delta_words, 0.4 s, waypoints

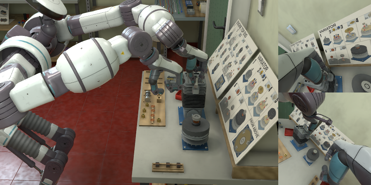R 91 610 1065, 0 100 0, 96 0 29, 8, tips 24 38 133, 26 79 135, 8 54 93. L 234 670 1290, 6 100 0, -89 5 -46, 0, tips 20 -44 153, 26 -70 155, 9 -56 87. Base. Camera 896, -1 49 87, 100 1 0

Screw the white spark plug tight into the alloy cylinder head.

R right 1 tipaway 0 open 1t500500500i500500500m501500500 L away 1t496488498i505512498m500500500 B500500500
